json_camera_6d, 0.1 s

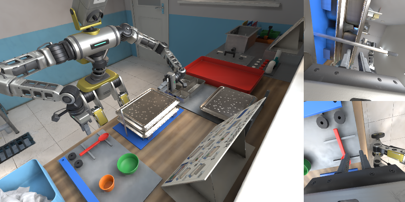R -311 139 776, 7 79 61, -74 -37 56, 30. L 50 -64 969, -67 57 -48, -14 -73 -67, 24. Base. Camera 1448, -7 -79 -61
{"right": {"position": [-0.311, 0.139, 0.776], "rotation": [-0.666, 0.490, -0.562, -0.743, -0.370, 0.557], "gripper": 0.030}, "left": {"position": [0.050, -0.064, 0.969], "rotation": [0.729, 0.378, -0.570, -0.144, -0.730, -0.668], "gripper": 0.024}, "base": [0.000, 0.000, 0.000]}

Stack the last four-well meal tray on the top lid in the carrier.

{"right": {"position": [-0.311, 0.139, 0.776], "rotation": [-0.666, 0.490, -0.562, -0.743, -0.370, 0.557], "gripper": 0.030}, "left": {"position": [0.059, -0.071, 0.975], "rotation": [0.729, 0.378, -0.570, -0.144, -0.730, -0.668], "gripper": 0.024}, "base": [0.000, 0.000, 0.000]}
